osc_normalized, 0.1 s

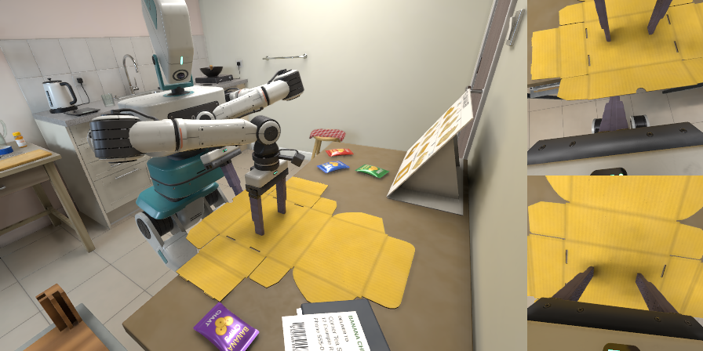R 475 -55 15, 1 0 -100, 6 -100 0, 100. L 303 -4 17, 40 2 -92, 5 -100 0, 0. Camera 849 -502 451, -59 67 -45, 78 63 -7

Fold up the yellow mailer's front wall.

[0.000, 0.000, 0.000, 0.000, 0.000, 0.000, -0.56, 0.058, 0.003, 0.056, 0.005, -0.029, -0.004, 1.00]
